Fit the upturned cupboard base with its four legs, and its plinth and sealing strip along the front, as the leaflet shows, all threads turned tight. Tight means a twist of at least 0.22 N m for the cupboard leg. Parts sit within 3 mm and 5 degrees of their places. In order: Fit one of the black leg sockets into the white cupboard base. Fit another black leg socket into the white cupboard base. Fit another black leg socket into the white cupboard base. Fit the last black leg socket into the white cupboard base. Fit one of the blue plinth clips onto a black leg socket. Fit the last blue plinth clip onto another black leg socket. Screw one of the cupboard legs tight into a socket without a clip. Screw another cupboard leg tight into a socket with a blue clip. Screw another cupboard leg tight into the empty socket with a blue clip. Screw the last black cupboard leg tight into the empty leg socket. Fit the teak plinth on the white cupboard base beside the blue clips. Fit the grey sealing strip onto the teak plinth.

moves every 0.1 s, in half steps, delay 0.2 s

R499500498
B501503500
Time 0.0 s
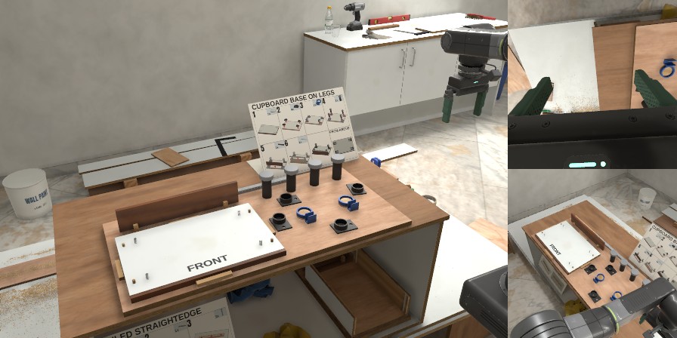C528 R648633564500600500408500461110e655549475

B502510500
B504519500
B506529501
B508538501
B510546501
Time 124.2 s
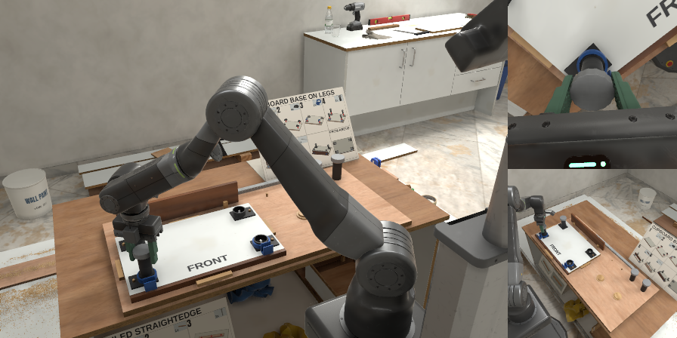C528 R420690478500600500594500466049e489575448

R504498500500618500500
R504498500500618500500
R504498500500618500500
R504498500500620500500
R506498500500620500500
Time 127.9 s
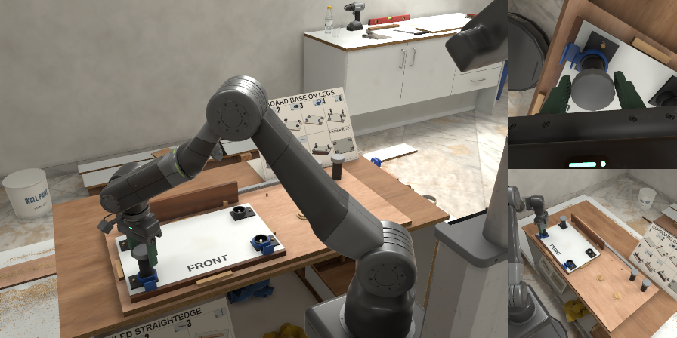C528 R421690478500600500412500547057e489575448

R502498499500382500500
R502500499500382500500
R502498499500382500500
R504498499500382500500
R504498500500380500500
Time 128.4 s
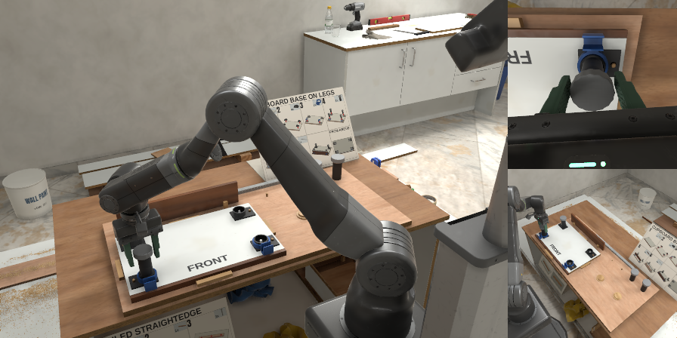C528 R420690478501600500418500442057e488576448

R503498501500380500500
R502498499501382502500
R502498499501382502500
R502498499500382500500
R502498499500382500500
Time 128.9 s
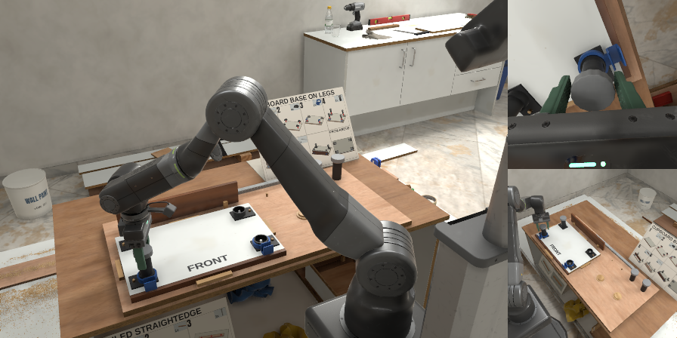C528 R421690478500600500516500401057e489575448

R502498499500382500500
R502498499500382500500
R502498499500382500500
R502498499501380502500
R502498499501380502500
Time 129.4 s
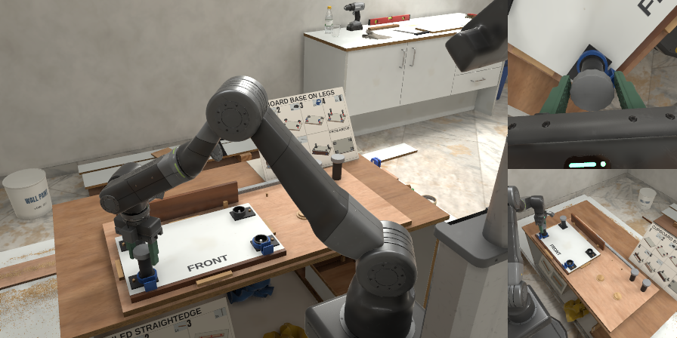C528 R421690478500600500595500469057e489576448

R502498499500382500500
R502500499500386500500
R502500499500398500500
R504498500500418500485
R504496499500452500500
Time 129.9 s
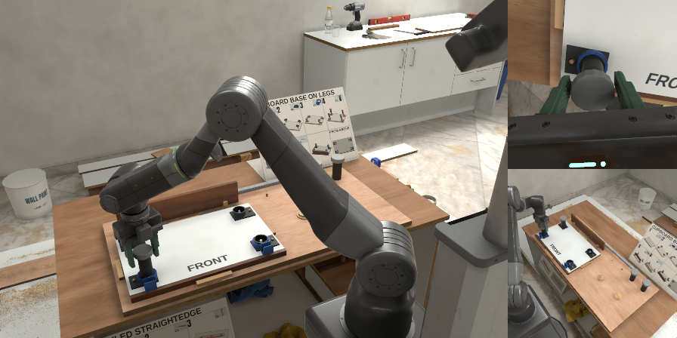C528 R420690478500600500571500571057e489576448

R502498499
R502498499
hold
hold
hold
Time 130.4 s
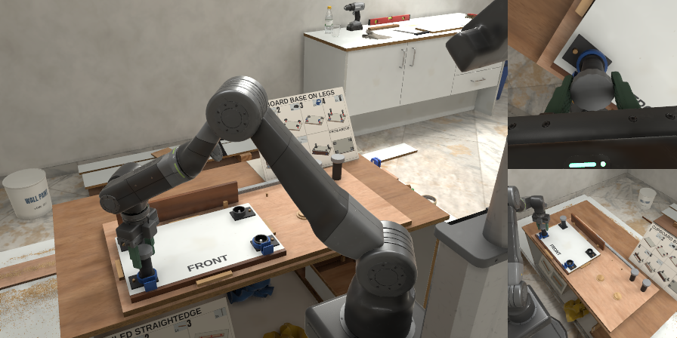C528 R421690478500600500538500592049e489576448

R502498499500500500504
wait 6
R502500499501532502500
R502500499501568502500
R503500501500594500500
R503500501500610500500
R503500501500618500500
R503500501500618500500
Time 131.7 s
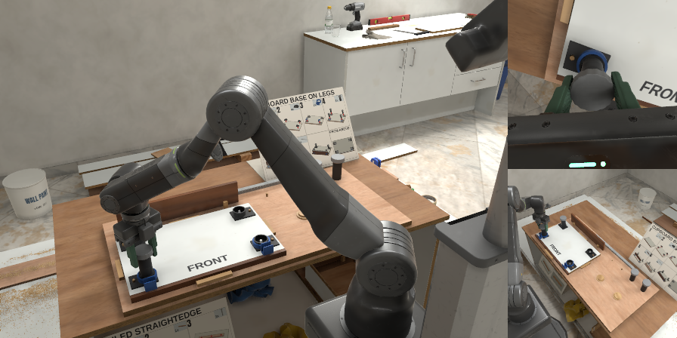C528 R421690478500600500573500568049e489575448

R503500501500618500500
R503500501500618500500
R503500501500618500500
R503500501500618500500
R503500501500620500500
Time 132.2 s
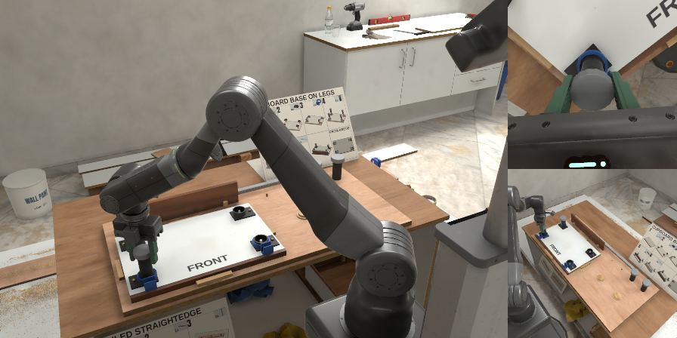C528 R420690478500600500594500466049e489575448

R504500500500620500500
R504500500500618500500
R504500500500618500500
R504500500500618500500
R504500500500618500500
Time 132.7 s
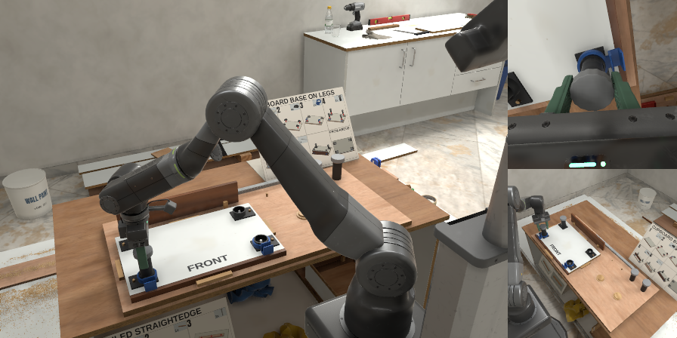C528 R420690478500600500511500401049e489576448

R504500500500620500500
R504500499500620500500
R504500499500618500500
R504500499500618500500
R504500499500620500500
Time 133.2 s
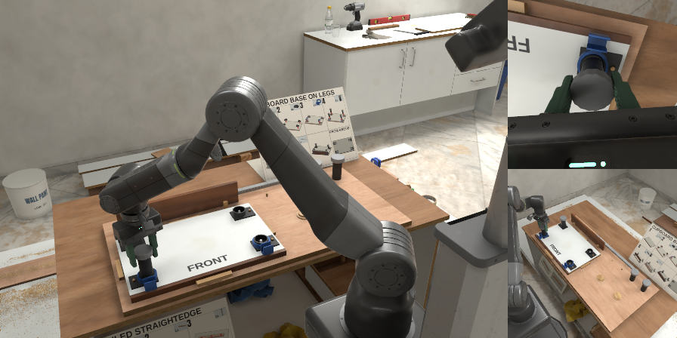C528 R420690478500600500416500446049e488576448

R504500499500620500500
R504500499500618500500
R502500499500618500500
R502500499500618500500
R502500499500616500500
